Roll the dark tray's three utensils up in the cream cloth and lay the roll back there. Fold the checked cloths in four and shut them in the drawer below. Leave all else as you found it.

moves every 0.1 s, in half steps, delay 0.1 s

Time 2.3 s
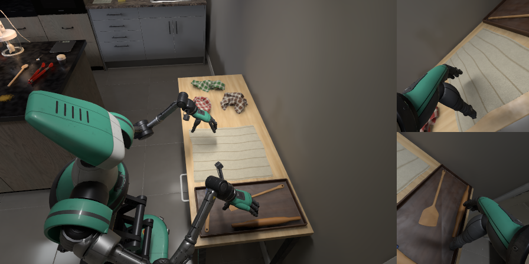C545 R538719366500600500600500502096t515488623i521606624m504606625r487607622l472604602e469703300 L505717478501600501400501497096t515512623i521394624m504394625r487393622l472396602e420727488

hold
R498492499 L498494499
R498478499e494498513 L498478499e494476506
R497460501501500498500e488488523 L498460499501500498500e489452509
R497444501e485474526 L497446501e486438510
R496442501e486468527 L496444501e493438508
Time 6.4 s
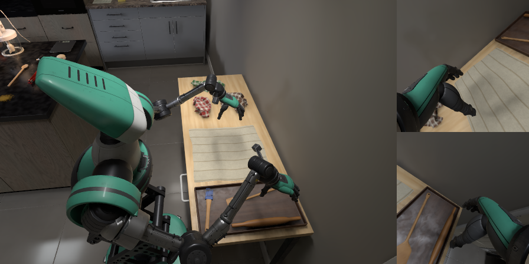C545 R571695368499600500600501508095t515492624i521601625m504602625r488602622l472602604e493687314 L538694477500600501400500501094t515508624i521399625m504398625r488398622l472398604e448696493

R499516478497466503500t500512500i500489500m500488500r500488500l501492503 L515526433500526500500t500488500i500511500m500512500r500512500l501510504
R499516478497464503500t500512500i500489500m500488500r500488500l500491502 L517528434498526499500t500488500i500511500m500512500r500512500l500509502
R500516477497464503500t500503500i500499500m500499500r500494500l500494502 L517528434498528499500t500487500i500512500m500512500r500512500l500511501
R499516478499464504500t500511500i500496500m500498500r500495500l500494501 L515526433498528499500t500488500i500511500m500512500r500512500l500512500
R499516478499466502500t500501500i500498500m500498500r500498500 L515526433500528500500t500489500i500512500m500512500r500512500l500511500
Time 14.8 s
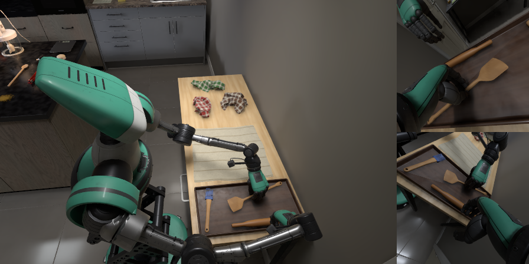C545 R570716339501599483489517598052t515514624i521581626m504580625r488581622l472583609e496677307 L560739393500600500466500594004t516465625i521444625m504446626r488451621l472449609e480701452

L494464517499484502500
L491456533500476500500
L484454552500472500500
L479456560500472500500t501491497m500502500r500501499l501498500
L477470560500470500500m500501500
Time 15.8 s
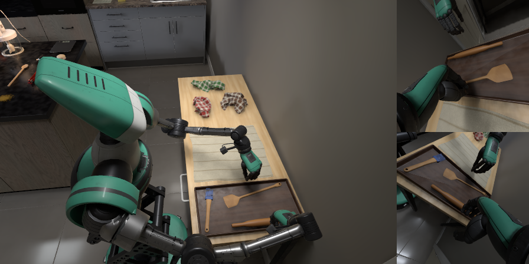C545 R570716339501599483489517598052t515514624i521581626m504580625r488581622l472583609e496677307 L554725408500600500439500579000t515459625i521448626m504450625r488450621l473447609e471704465

Lt500496499i500503499
Lt500496499m500501500
Lt501497499m500501499
hold
hold
Lt500496499i499503499
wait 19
Lt501497499i500502499
Lt500505501i500492502m500503497r500501499
Lt500524503i501473503m501511481r502510489l502504497
Lt499535502i499459501m502511462r503517468l509516481
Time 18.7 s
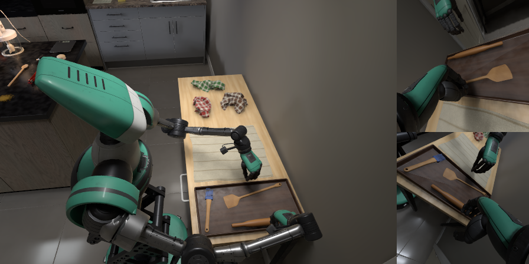C545 R570716339501599483489517598052t515514624i521581626m504580625r488581622l472583609e496677307 L554725408500600500439500579000t515460625i521444627m504452623r488450620l473447609e471704466

Lt501540499i495456496m502505459r502511453l508517462
Lt501531497i494470495m501496470r500501460l504509459
Lt501521497r500493477l499499470
Lt500513497m500497495l499497488
Lm500499498l500499496
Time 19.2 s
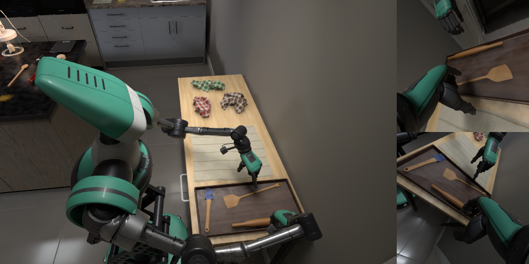C545 R570716339501599483489517598052t515514624i521581626m504580625r488581622l472583609e496677307 L554725408500600500439500579066t515507624i516396624m506457576r490461568l479462563e471704466

Lt499498500i499501500l500499497
L501500496500502500500t500490501i500506501r500500499
L503500491500504500500t500485501i500511501
L505502485500508500500t500487497i500510500
L509504482500510500500t500489491
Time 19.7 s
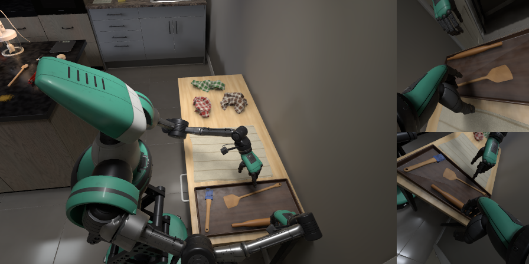C545 R570716339501599483489517598052t515514624i521581626m504580625r488581622l472583609e496677307 L554725407500600500440500580057t515502625i515404627m506457575r490460566l479461560e472704465

L509506482500512500500t500488483i499507491
L507508481500512500500t501490485i500510484
L506508483500512500500t501490490i501511483
L507510486500510500500t501489496i502509489
L507510486500510500500t501489499i502510496
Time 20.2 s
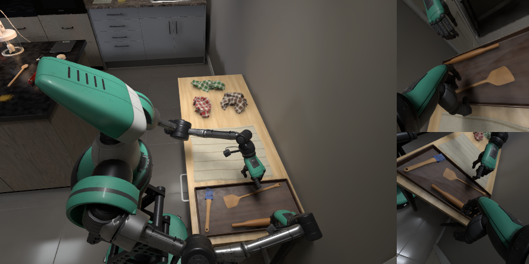C545 R570716339501599483489517598052t515514624i521581626m504580625r488581622l472583609e496677307 L556727402500600500449500586028t516482607i516422610m506457575r490460566l479461560e475702461

L507510486498512499500t500496499i501510499
L507510487498512499500t500497500i500505500
L504512489500512500500t500497500i500505500
L503512491500512500500t499504500i500501500m500500499
L505512493500512500500t500504500
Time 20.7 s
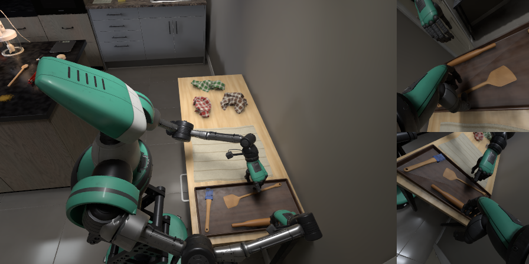C545 R570716339501599483489517598052t515514624i521581626m504580625r488581622l472583609e496677307 L558730399500600500458500591014t517474606i517432608m506457575r490460566l479461560e478701458

L504512495500510500500t500499500i500502500
L502514494t501497500i500502500
L502516494500504500500t501496500m500500501
L501518496500504500500t500499499i500502499m500499500
L501516496501504498500t500501500i500501500m500500501
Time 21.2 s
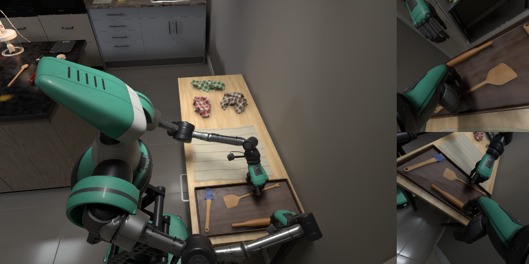C545 R570716339501599483489517598052t515514624i521581626m504580625r488581622l472583609e496677307 L559734398499600500465500594013t517473606i517434608m506457574r490460566l479461560e479700456

L501518498501504498500t500500499
L501516498t500497499i500503499m500500499r500500499l500500499
L501512498t501494499i501505498m500500497r500500497l501500497
L500506500500502500500t500499501i500499500m500499500r500500501l500500501
Lm500500501r500500501l500500501
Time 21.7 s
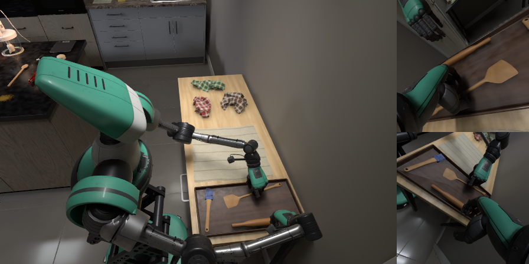C545 R570716339501599483489517598052t515514624i521581626m504580625r488581622l472583609e496677307 L560738397500600500467500594007t517470605i518438606m506457572r490460564l479461558e479701455

L500500500t500502501
hold
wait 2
L500502500
L500506500
L500512500
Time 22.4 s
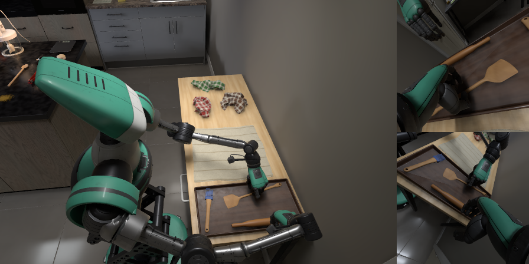C545 R570716339501599483489517598052t515514624i521581626m504580625r488581622l472583609e496677307 L560739397500600500468500595011t517472606i518435607m506457574r490460566l479461559e480701454

L500512500
L500512500498500499500
L500510500
L498512499
L500512500
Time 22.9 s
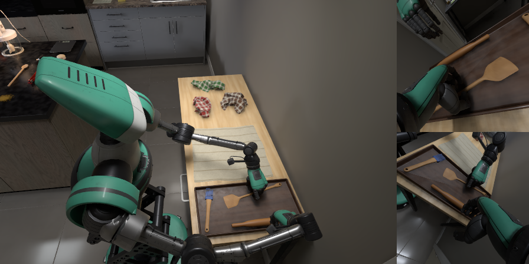C545 R570716339501599483489517598052t515514624i521581626m504580625r488581622l472583609e496677307 L560742397500600500468500595011t517472606i518435607m506457574r490460566l479461559e479702454

L500512500
L500510500500498500500
L498508499
hold
hold
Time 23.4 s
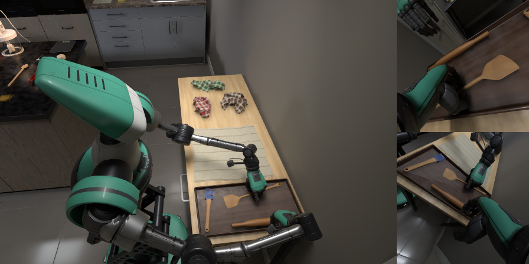C545 R570716339501599483489517598052t515514624i521581626m504580625r488581622l472583609e496677307 L560745397500600500467500594011t517472606i518435607m506457574r490460566l479461559e478702454

hold
L499500502
hold
L500502500
L500502500
L500502500
L500502500
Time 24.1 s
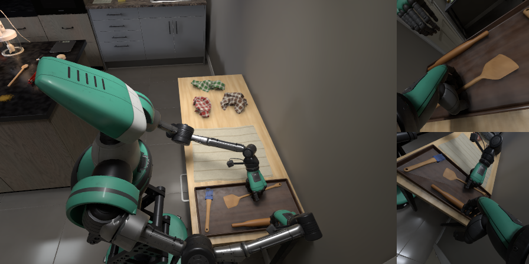C545 R570716339501599483489517598052t515514624i521581626m504580625r488581622l472583609e496677307 L560745397500600500467500594011t517472606i518435607m506457574r490460566l479461559e478703454

hold
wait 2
Lt500495500i500505500
L500500500
hold
Li501505500
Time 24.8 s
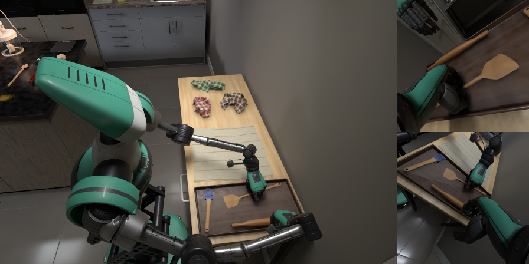C545 R570716339501599483489517598052t515514624i521581626m504580625r488581622l472583609e496677307 L560746397500600500467500594006t517468607i518438608m506457574r490460566l479461559e478703453

Lt500499500i501505500
Lt500499500
Lt500497500i500505500
Lt500499500i499500500
Lt500499499i500502499
L499502502t501497497i501504497m500500497r500500497l501500498
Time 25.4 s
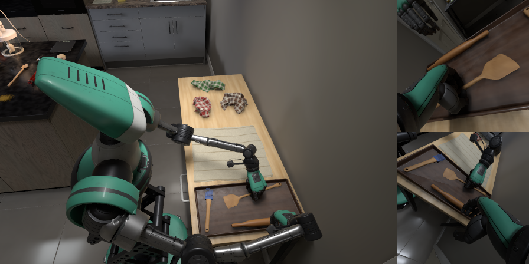C545 R570716339501599483489517598052t515514624i521581626m504580625r488581622l472583609e496677307 L560746397500600500467500594001t517466607i518443608m506457574r490460566l479461559e478703453

Lt501496497i501505497
L500502500t501495498i501506498m500500497r500500497l501500497
L498502499m500500497r500500497l501500497
Lm500500497r500500497
Lm500500497r500500497l500500498
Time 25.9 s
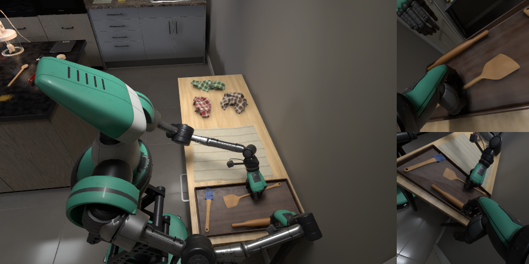C545 R570716339501599483489517598052t515514624i521581626m504580625r488581622l472583609e496677307 L560746397500600500467500594000t518466606i519445608m507457570r490460562l479461556e478703453

L500504500t500494497i501505497m500500497r500500497l500500498
hold
L500502500m500500497r500499498l500499498
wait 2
L500494500m500499498r499499498l500499499
L500488500
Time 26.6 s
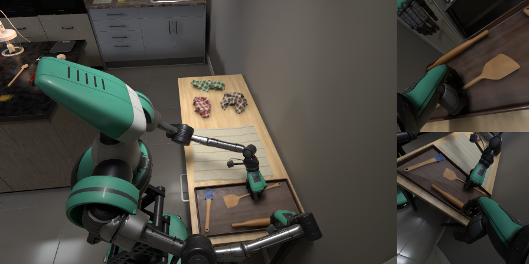C545 R570716339501599483489517598052t515514624i521581626m504580625r488581622l472583609e496677307 L560746397500600500467500594000t518466606i519445608m507456565r491459558l479460553e478703453

L500484500
L500482500
L498482499500502500500r500498499l500499499
L500482500
L500482500
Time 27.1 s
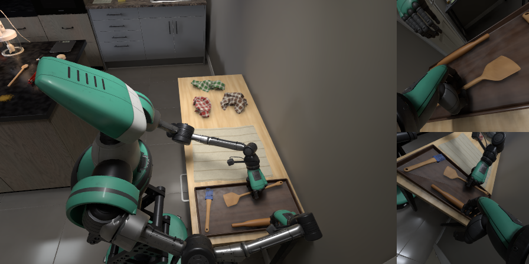C545 R570716339501599483489517598052t515514624i521581626m504580625r488581622l472583609e496677307 L560742397500600500468500595001t517466606i519444608m507455563r490458556l478459551e479702454

L500482500
L500482500
L500482500
L500482500
L499484502
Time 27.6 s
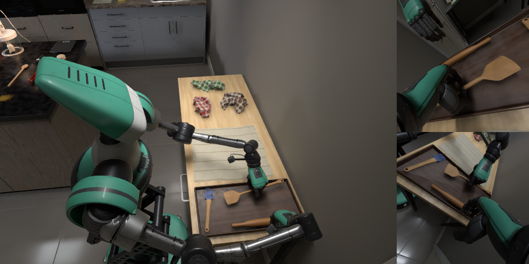C545 R570716339501599483489517598052t515514624i521581626m504580625r488581622l472583609e496677307 L560738397500600500468500595001t517466606i519444608m507455563r490457556l478458551e480701454

L499490502501500503500
hold
hold
hold
L496490505499496497500
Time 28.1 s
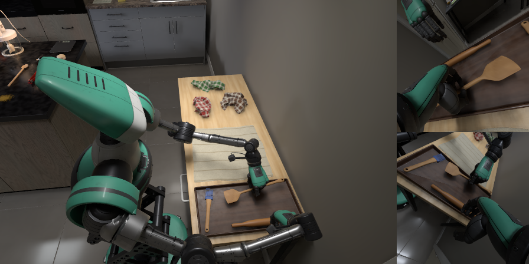C545 R570716339501599483489517598052t515514624i521581626m504580625r488581622l472583609e496677307 L560736397499600500468500595001t517466606i519444608m507455563r490457556l478458551e480700454

L493478513499492497500
L490468524500488500500
L488462530500486500500
L489464532500484500500
L487470531500482500500
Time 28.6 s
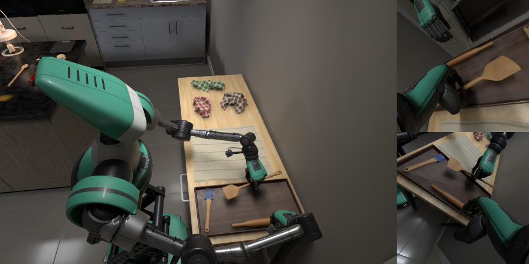C545 R570716339501599483489517598052t515514624i521581626m504580625r488581622l472583609e496677307 L558729402501600500459501591001t517466606i519444608m507455563r490457556l478458551e478701459

L486482533500482500500
L486490535500480500500
L485498537500476500500
L484498541500474500500
L481500542500474500500
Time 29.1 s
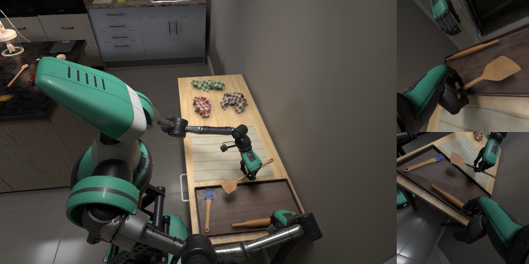C545 R570716339501599483489517598052t515514624i521581626m504580625r488581622l472583609e496677307 L554726411501600499443501582001t517466606i519444608m507455563r490457556l478458551e471703466

L478500543500474500500
L478502545499472502500
L480502546499472502500
L479502548502472501500
L477502547502474501500
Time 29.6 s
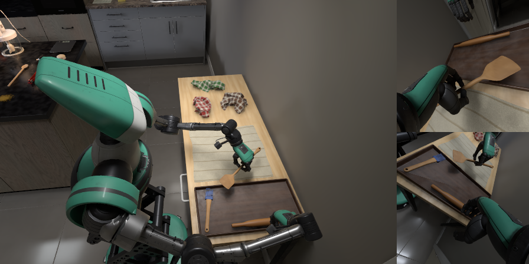C545 R570716339501599483489517598052t515514624i521581626m504580625r488581622l472583609e496677307 L548726423501600499425501566001t517466606i519444608m507455563r490457556l478458551e461706474

L476502549500474500500
L476502549500474500500
L477502547499472502500
L477504547501472503500t500495498
L478504545502474501500
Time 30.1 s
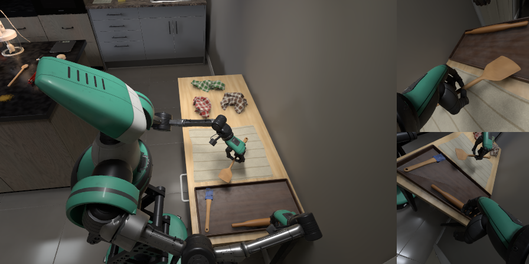C545 R570716339501599483489517598052t515514624i521581626m504580625r488581622l472583609e496677307 L542727435501600499411501545001t517466606i519444608m507455563r490457556l478458551e450707481

L478504545500474500500
L480504544500474500500
L481504542500472500500
L480506540501472503500
L481506536501472503500
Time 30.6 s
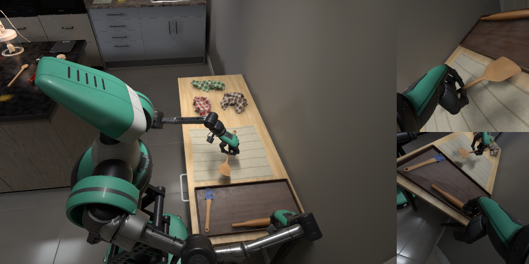C545 R570716339501599483489517598052t515514624i521581626m504580625r488581622l472583609e496677307 L536728446501600499403501523001t517466606i519444608m507455563r490457556l478458551e440707485

L482506532500474500500
L485506531500474500500
L486508527502476501500
L488510523502480501500
L489518519500486500500
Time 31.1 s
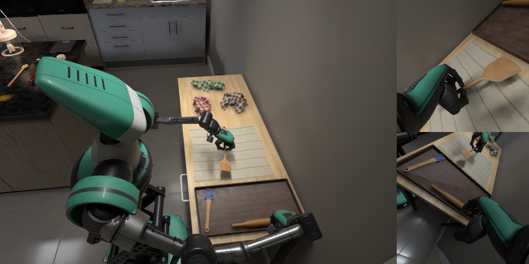C545 R570716339501599483489517598052t515514624i521581626m504580625r488581622l472583609e496677307 L532730454501600500400501500001t517466606i519444608m507455563r490457556l478458551e433708486

L490528518500490500500
L491538514500492500500
L492542512500494500500
L494538511500496500500
L495526507500496500500
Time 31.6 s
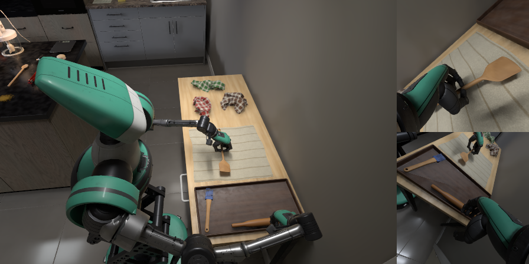C545 R570716339501599483489517598052t515514624i521581626m504580625r488581622l472583609e496677307 L530739458501600499400501492001t517466606i519444608m507455563r490457556l478458551e427709485

L499512504
hold
L500500500
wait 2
L500504500
L500508500502498501500
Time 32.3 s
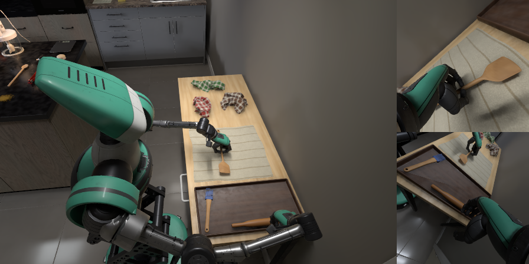C545 R570716339501599483489517598052t515514624i521581626m504580625r488581622l472583609e496677307 L530741459501600500400501491001t517466606i519444608m507455563r490457556l478458551e426709484

L498512499501496503500
L498510499i501506496
L500510500500498500500
L500510500500498500500
L497512501500496500500
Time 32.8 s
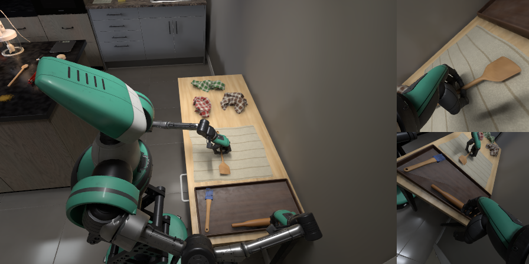C545 R570716339501599483489517598052t515514624i521581626m504580625r488581622l472583609e496677307 L530744459500600500401500489001t517466606i519444608m507455563r490457556l478458551e426710483

hold
L500504500
hold
hold
Lt500496499i501505497
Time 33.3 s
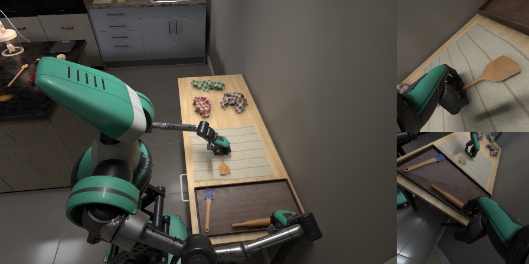C545 R570716339501599483489517598052t515514624i521581626m504580625r488581622l472583609e496677307 L529746459500600500401500487001t517466606i519444608m507455563r490457556l478458551e425711482

Lt500498500i500502499
Lt500501500i500499500
hold
Lt500502500i500498500
Lt500503500i500497500
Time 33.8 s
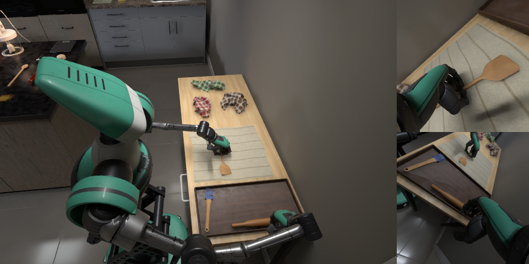C545 R570716339501599483489517598052t515514624i521581626m504580625r488581622l472583609e496677307 L529746459500600500401500487002t517466606i519444608m507455563r490457556l478458551e425711482

Lt500507501i499492500m500501504r500501504l500501503
Lt499511500i498487500m500500506
Li498488500m500500506r500502507l501502506
Lt500505500m500500506l500501503
Lt500501500m500501505r500500504l500500503
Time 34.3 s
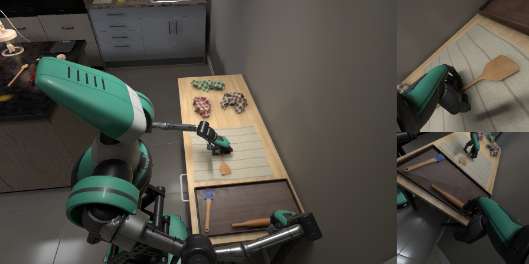C545 R570716339501599483489517598052t515514624i521581626m504580625r488581622l472583609e496677307 L529746459500600500401500487020t516478607i517430608m507456569r490459561l478460555e425711482

Lr500500502l500500502
Lm500500502r500500502
hold
Lr500500502l501500501
Lr500501501
hold
L500498500l500501501
L500490500
